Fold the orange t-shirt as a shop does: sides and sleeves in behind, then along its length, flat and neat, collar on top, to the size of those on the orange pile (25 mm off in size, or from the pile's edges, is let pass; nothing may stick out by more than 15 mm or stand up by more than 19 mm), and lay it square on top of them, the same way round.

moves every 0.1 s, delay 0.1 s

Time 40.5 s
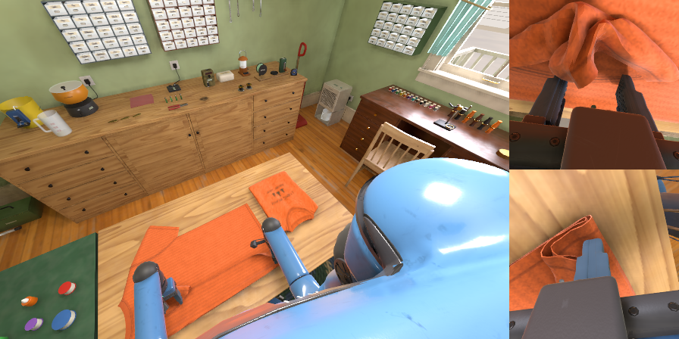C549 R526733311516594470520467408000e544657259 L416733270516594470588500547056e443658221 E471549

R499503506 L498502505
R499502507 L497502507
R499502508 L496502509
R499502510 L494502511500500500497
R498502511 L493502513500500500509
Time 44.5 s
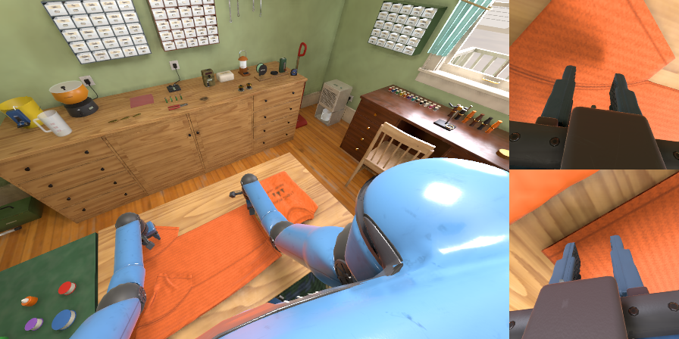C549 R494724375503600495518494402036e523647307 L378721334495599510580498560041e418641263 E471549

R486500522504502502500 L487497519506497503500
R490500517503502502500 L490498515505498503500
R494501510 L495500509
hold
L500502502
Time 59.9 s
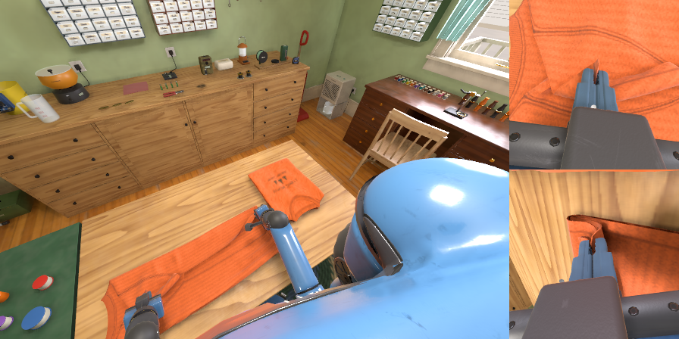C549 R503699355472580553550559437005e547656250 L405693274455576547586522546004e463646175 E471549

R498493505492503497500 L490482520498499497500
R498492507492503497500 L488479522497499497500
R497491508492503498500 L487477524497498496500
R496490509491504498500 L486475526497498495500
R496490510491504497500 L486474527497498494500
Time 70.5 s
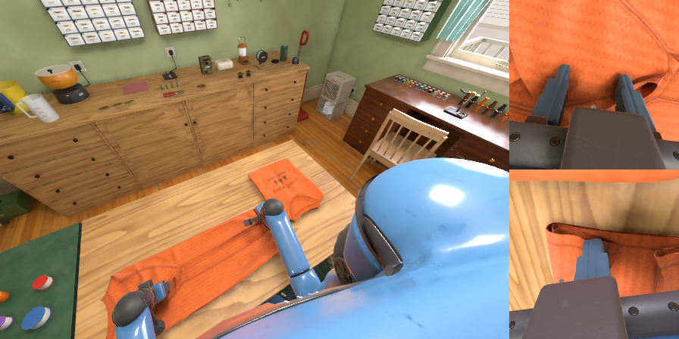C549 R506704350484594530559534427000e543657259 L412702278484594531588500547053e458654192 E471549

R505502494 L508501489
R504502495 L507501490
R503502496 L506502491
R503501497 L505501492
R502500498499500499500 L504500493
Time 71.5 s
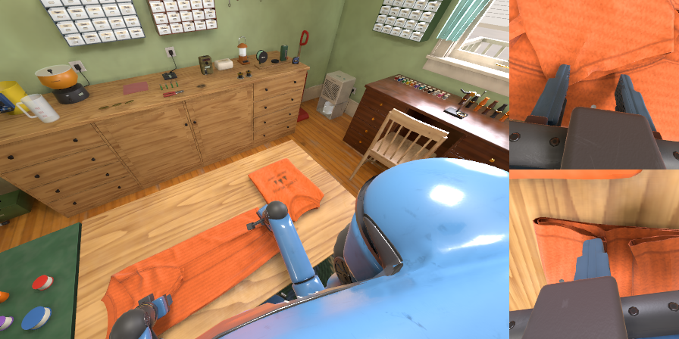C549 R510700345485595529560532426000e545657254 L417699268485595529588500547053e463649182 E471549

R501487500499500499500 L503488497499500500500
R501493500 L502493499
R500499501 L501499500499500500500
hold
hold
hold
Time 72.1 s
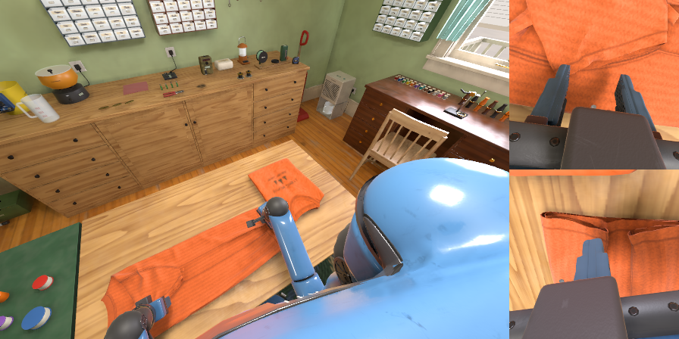C549 R510695344486595528560531426000e544657256 L418694266485595528588500547053e464649181 E471549

hold
Re501494497 L500502502e502493498
R500503501e501490496 Le502489498
Re501487496 L500502501e502486497
Re501485495 Le503484497
Re501482495 Le502481497
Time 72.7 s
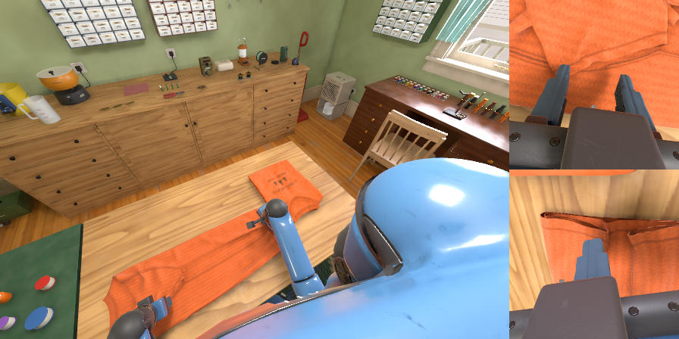C549 R510698344486595527560530426000e544657255 L418698267485595528588500547053e464649181 E471549

Re501481495 Le502480497
Re501480496 Le502479497
Re501480496 Le502479498
Re501480497 Le501479498
Re501480497 Le501480499
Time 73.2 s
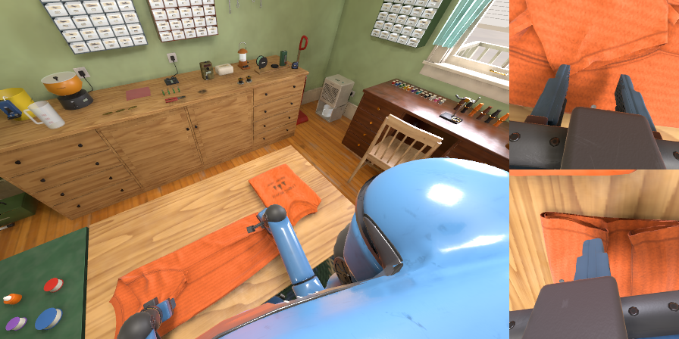C549 R510708344486595527560530426000e545657254 L418708267485595528588500547053e464649181 E471549

Re501480497 Le501480499
Re501480498 Le501480500
Re500482498 Le501482500
R500501502e500486498 Le501486499
Re501489498 L500500501e501489499
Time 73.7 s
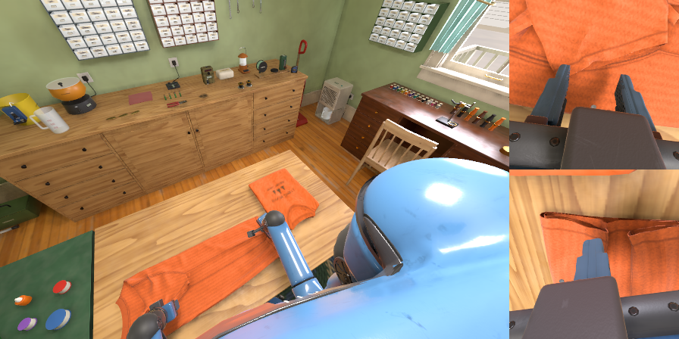C549 R510719344486595527560530426000e545657255 L418719267485595527588500547053e463649182 E471549

R501501501 Le501491498
hold
hold
R500501501
hold
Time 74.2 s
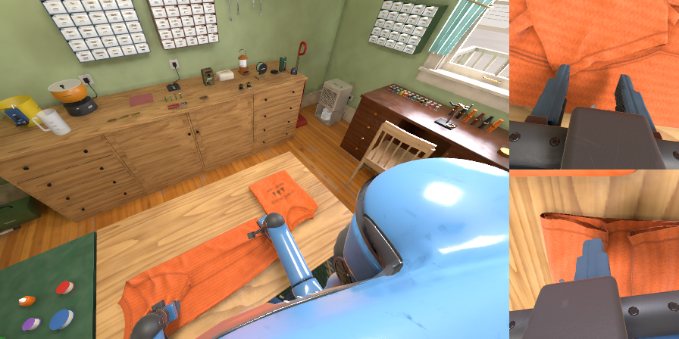C549 R510722344486595528560531426000e545657255 L418722267485595528588500547053e463649183 E471549

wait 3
R499502501 B500499500
R497502501 B499497501
R497501501 B498496501
R497501500 B498495501
R496502500 B498494501
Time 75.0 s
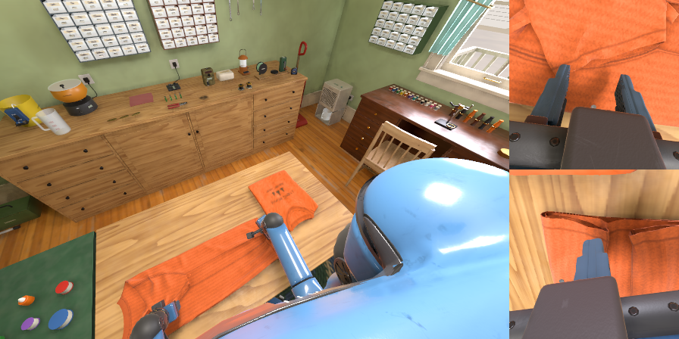C549 R509722344486595528560530426000e545657255 L418722267485595528588500547053e463649183 E471549

R494502500499501500500 B498493501
R493502500 B498492502
R492502500 B497491502
R491502500 B497491502
R492501499 B497490502
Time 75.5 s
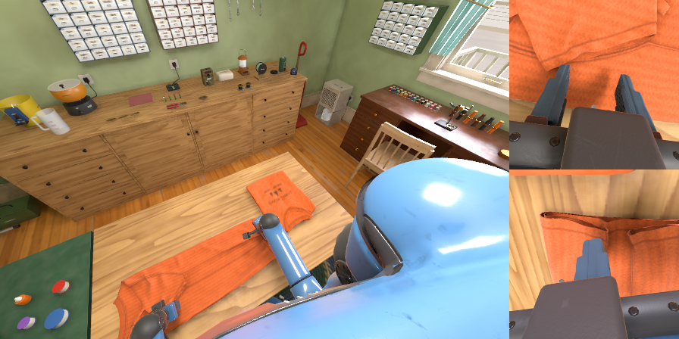C549 R505722344486595527559530425000e545657256 L418722267485595528588500547053e463649183 E471549

R491501499500501500500 B496489503
R490502500 B496488503
R489502499 B496487503
R488502499 B496486502
R488503499500501501500 B495486503
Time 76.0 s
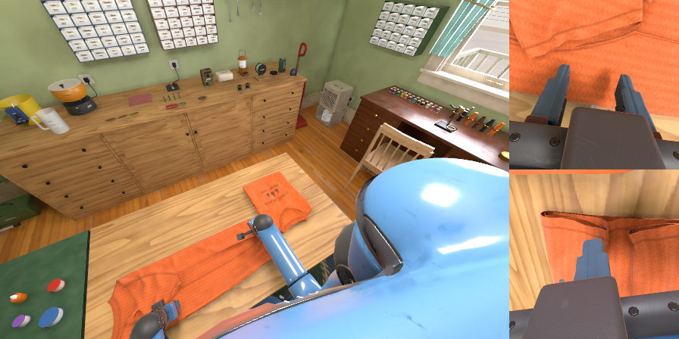C548 R499722343487595527558530425000e544657259 L418722268485595528588500547053e462650184 E471549

R488502499 B495486503
R487501499 B495485503
R487502499 B495484503
R487502499500501500500 B495485504
R487502499 B495485504
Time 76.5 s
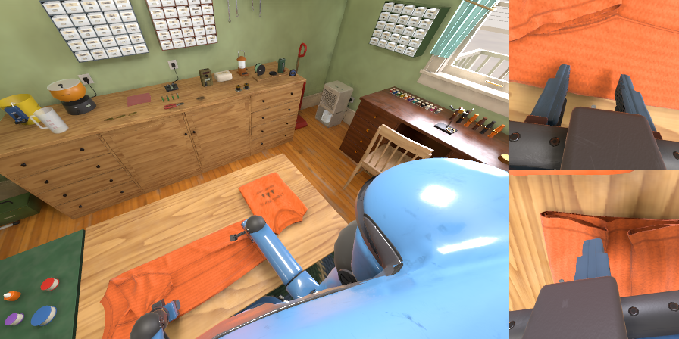C548 R491722342486595528557531424000e543657262 L417722268485595528588500547053e461650185 E471549

R486503499 B495484503
R486502499499501500500 B495484503
R487502500 B495484503
R487502499 B495484503
R487502499 B495485504
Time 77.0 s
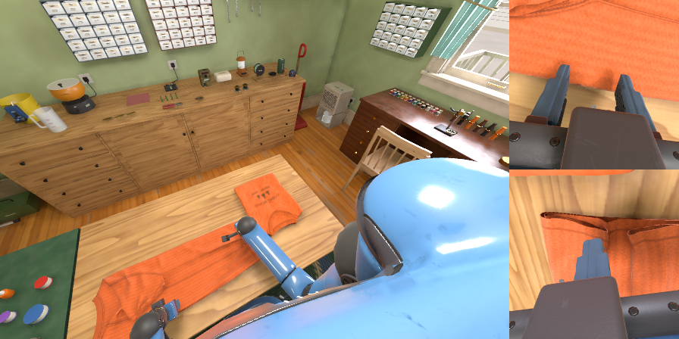C548 R483722341487595528556530423000e541658266 L417722269485595528588500547053e460650186 E471549

R487502500500501500500 B495485504
R487502499 B495485503
R487502499 B495486503
R488502500 B495487503
R489502500500501500500 B496487503
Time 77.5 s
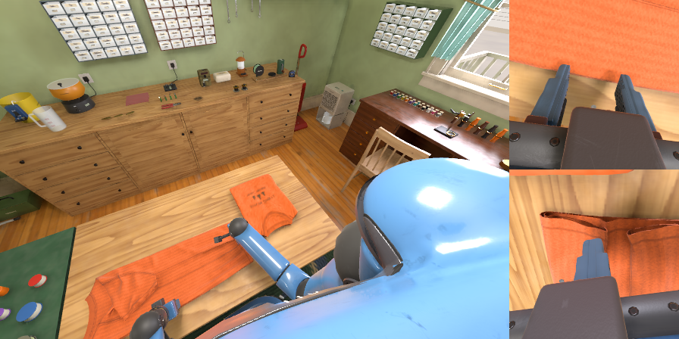C548 R476722341487595528555530422000e538658270 L417721269485595528588500547053e460650187 E471549

R489503500 B497487503
R489503500 B497488502
R490502501 B497489502
R491502501 B498490502
R491502501 B498491502
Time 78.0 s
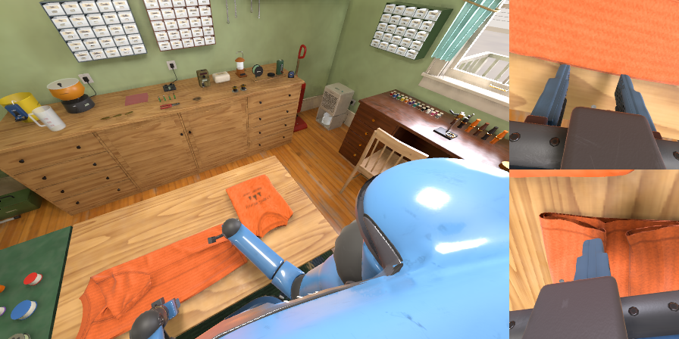C548 R470722341488595528555530422000e534658274 L416721270485595528588500547053e459650188 E471549

R492503501500501500500 B498492502
R493503501 B498493502
R494503501 B498494501
R495502501 B497495501
R496502500 B497496501
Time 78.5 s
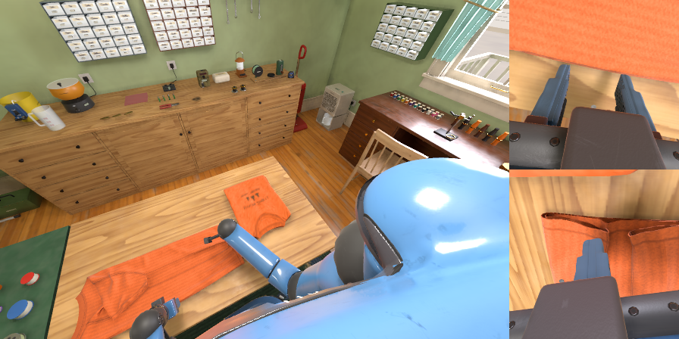C548 R466722340488595529554530421000e532657276 L416721271485595528588500547053e459650189 E471549

R497502500 B498497501
B499498500
hold
hold
hold
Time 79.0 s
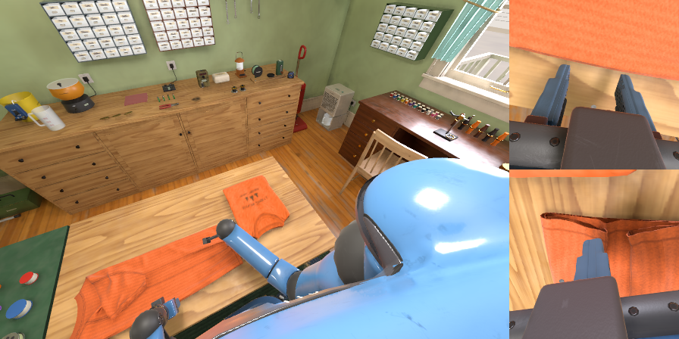C548 R465722340488595529554530421000e531657277 L416721271485595528588500547053e459650189 E471549

hold
R499502502500497499500 L504501504
R499502503499494499514 L509501508501500501500
R498502505499492498507 L511501510
R497503505499491498509 L513502511501501500500
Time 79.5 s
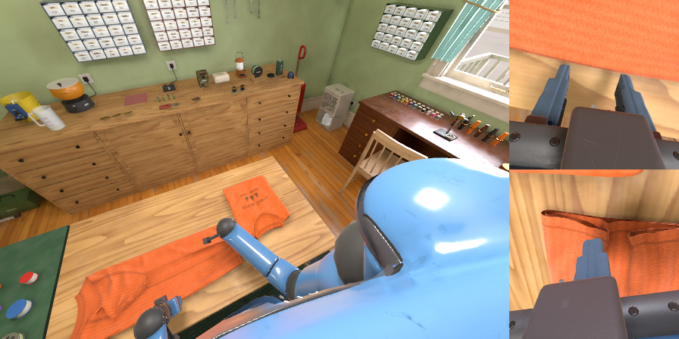C548 R465722341488595527559529425000e531657277 L418721273484595528588500547053e458650188 E471549

R496503505499489498500 L515502514502501501500
R496502505499488497500 L517502515503501501500
R496502506499487497500 L519502516
R496503506499485497509 L521502517502501501500
R496503507499484496500 L522502519503501501500
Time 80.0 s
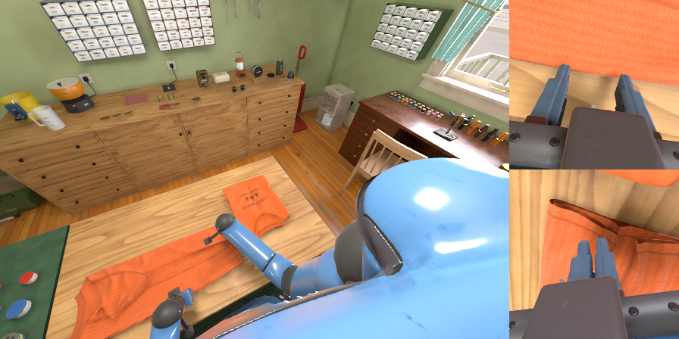C548 R463722343487596523576525440015e528657280 L428721280483593532589500546053e449651187 E471549

R495502508499483496505 L523502520503501501500
R495503507498482496500 L525502521503501501500
R495503507498482496506 L526501521503501501500
R495503508499482495500 L526501521503501501500
R494503508499482495505 L526502522503501501500
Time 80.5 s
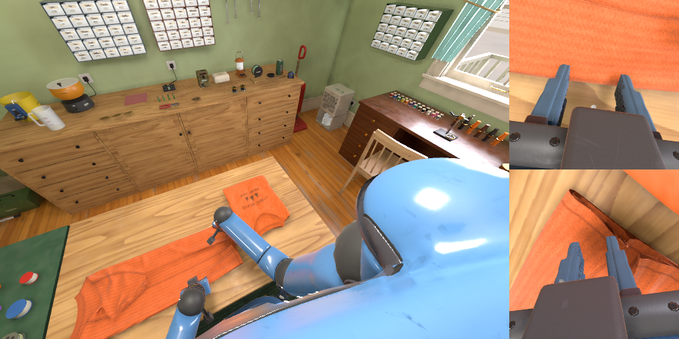C548 R461722346488598516593517469028e524656285 L442721290481591538589500545053e439654193 E471549

R495503508498482496500 L526502522503502501500
R495503508498482496505 L526501521503502501497
R496503508499482496500 L525502521503501501500
R496502507499483496504 L524502520502501501497
R495502507498484496500 L523501519502501501497
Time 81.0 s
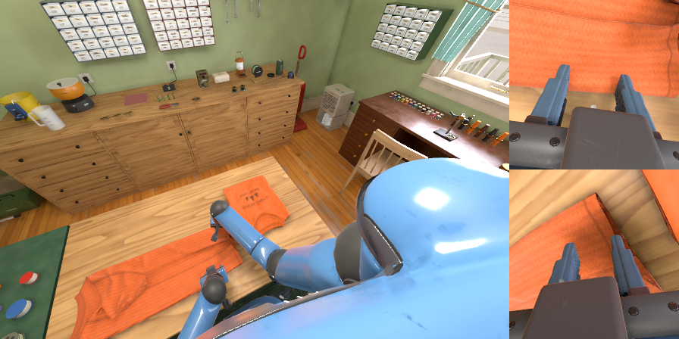C548 R458722350491599510600508503042e518653291 L456721302480587544590500543053e437656205 E471549

R496503507498485496503 L522501518502501501500
R496503507499486497500 L520502517502501501500
R496503507499487497503 L518502516502501501500
R496503506499489498500 L517502514502501501500
R497503505499491498500 L514501512
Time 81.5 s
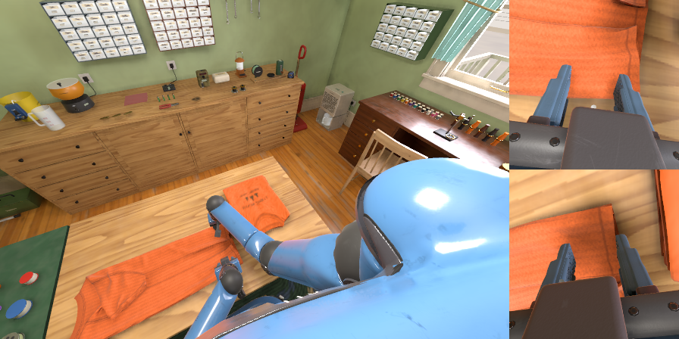C548 R456722352496600506595502530048e513651297 L468721310478585548591500541050e440658216 E471549

R498503505500492498500 L512501510501501500500
R498503505500493498500 L510502509
R498503503
R498503502500499500503
L500502501
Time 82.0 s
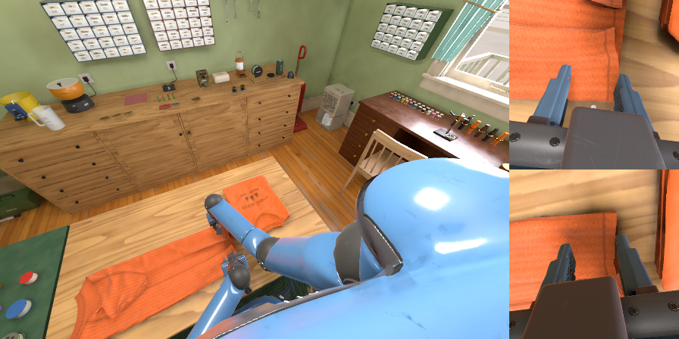C548 R456722353498600505591500541048e510649299 L473721314478584549591500541050e443658221 E471549

hold
hold
R499503503499500500503 L500502502500500501500
hold
L500502502500500500500
hold
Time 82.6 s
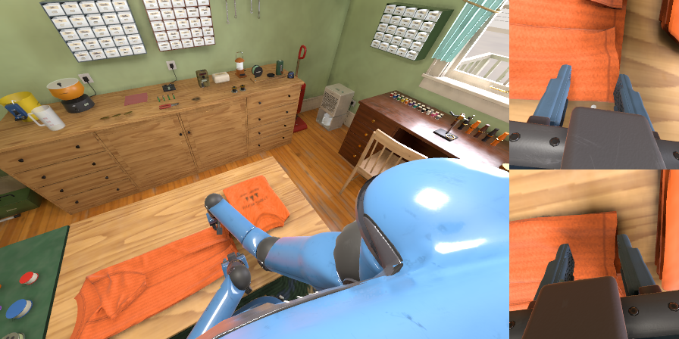C548 R456722354498600504591500541051e510649299 L473721314478584550591500541050e443658221 E471549

hold
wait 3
R498504502 L500503502
hold
hold
hold
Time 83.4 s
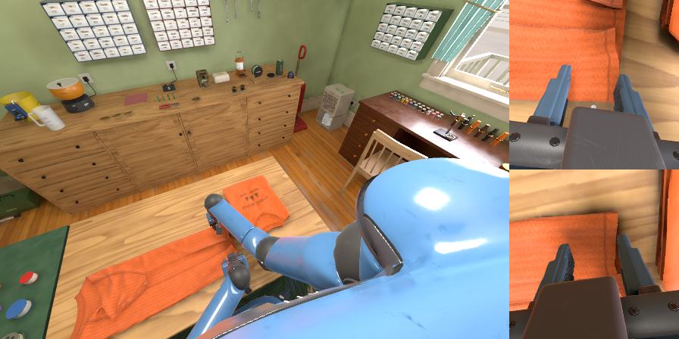C548 R456722354498600504591500541051e510649299 L473721314478584550591500541050e443658221 E471549

R499506502 L500504502
R498509502 L500507503
R498512502 L500510503
R498514502 L500513503
R498515502 L501514503
R497516502 L501514503
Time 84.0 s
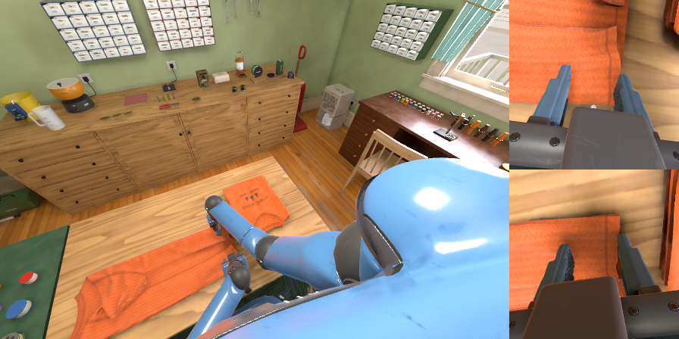C548 R455726353498600504591500541051e509648300 L473725315478584550591500541050e444658222 E471549

R497516502 L501513503
R497515502 L500513503
R497512502 L500511503
R497510502501500500497 L500508503
R498508502500500500496 L500505502
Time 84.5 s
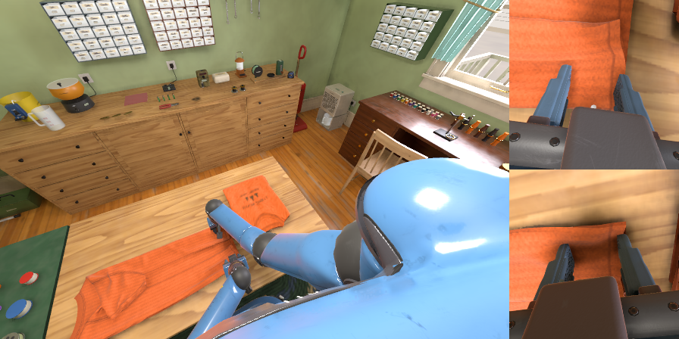C548 R455732353498600504591500541051e507647302 L473731315478584550591500541050e445658225 E471549

R499506502500500500509
hold
hold
hold
hold
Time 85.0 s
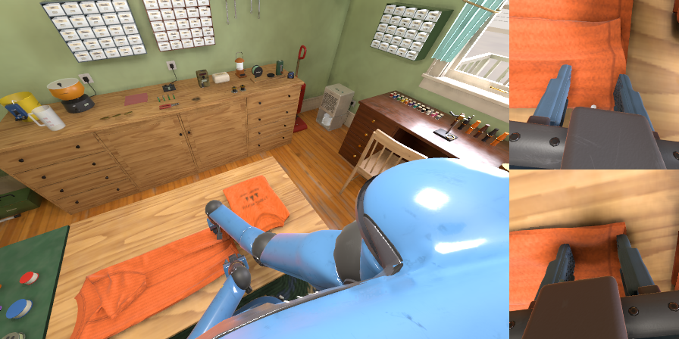C548 R454733353498600505591500541050e507647302 L473731316478584550591500541050e445658225 E471549

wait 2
R498505502499500500494 L499504501499500500493
R497505502499500500490 L498504501499500500490
R496506502 L497504501
R496506501500500500490 L497504500
R496505501 L496504500
R496505501500500500492 L496504500500500501490
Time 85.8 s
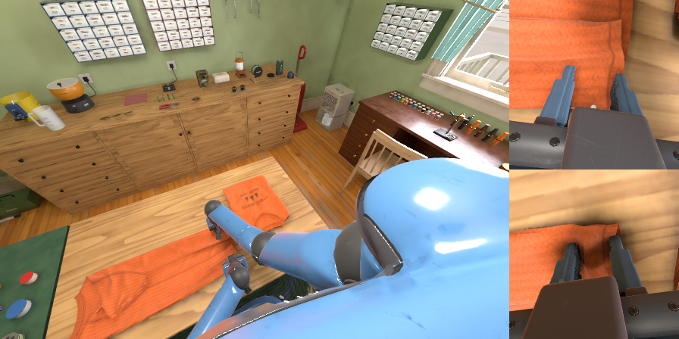C548 R453733353498600505591500541035e506646302 L472731316478584550591499541041e445658225 E471549

R496506501 L496504499500500501490
R496506501500500500494 L497504499499500501490
R496505501 L496504500499500500490
R496506501499500500494 L496504500499500500495
R496506501 L496504500
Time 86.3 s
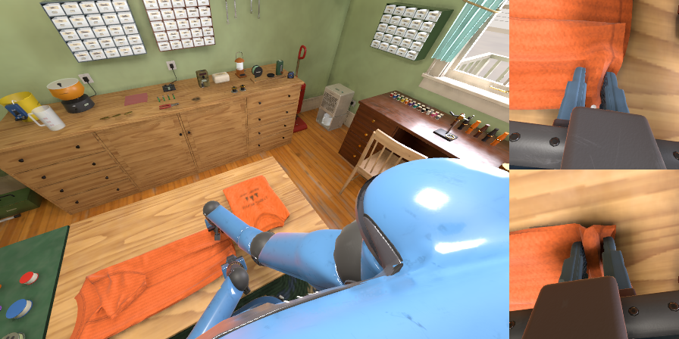C548 R452733352498600505591500541021e505646302 L471731315478584550591499541021e444658224 E471549

R496506501500500500494 L497504500499500501493
R496506501 L496504499
R497506501499500500496 L496504499499500500496
R496506501 L496504500
R496506501500500500495 L497504500499500500495
